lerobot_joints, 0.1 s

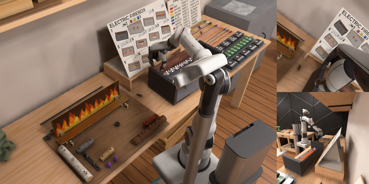R joints 23 -8 108 11 60 -64, 555 -107 239, 0 1 -100, 98 22 0, 25, tips 21 34 177, 22 99 178, 9 62 105, -14 57 93, -31 56 84. Torso joints 410. Base. Camera -438 666 1199, 61 -40 -68, -54 -84 0
{"j1.pos": 23.3, "j2.pos": -7.7, "j3.pos": 108.3, "j4.pos": 11.3, "j5.pos": 60.1, "j6.pos": -64.1, "grip.pos": 19, "thumb_x.pos": 21.3, "thumb_y.pos": 33.8, "thumb_z.pos": 176.9, "index_x.pos": 21.6, "index_y.pos": 99.0, "index_z.pos": 178.3, "middle_x.pos": 9.1, "middle_y.pos": 61.8, "middle_z.pos": 105.2, "ring_x.pos": -13.8, "ring_y.pos": 57.0, "ring_z.pos": 93.2, "little_x.pos": -30.5, "little_y.pos": 55.8, "little_z.pos": 84.1, "t1.pos": 410.5, "forward.pos": 0.0, "left.pos": 0.0, "turn_left.pos": 0.0}

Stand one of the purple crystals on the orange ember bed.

{"j1.pos": 14.7, "j2.pos": -8.9, "j3.pos": 110.5, "j4.pos": 6.7, "j5.pos": 53.5, "j6.pos": -48.8, "grip.pos": 18, "thumb_x.pos": 21.5, "thumb_y.pos": 33.9, "thumb_z.pos": 176.9, "index_x.pos": 20.8, "index_y.pos": 99.2, "index_z.pos": 178.1, "middle_x.pos": 9.0, "middle_y.pos": 62.2, "middle_z.pos": 104.9, "ring_x.pos": -13.8, "ring_y.pos": 57.0, "ring_z.pos": 92.8, "little_x.pos": -29.8, "little_y.pos": 55.8, "little_z.pos": 83.9, "t1.pos": 410.5, "forward.pos": 0.0, "left.pos": -0.1, "turn_left.pos": 0.0}
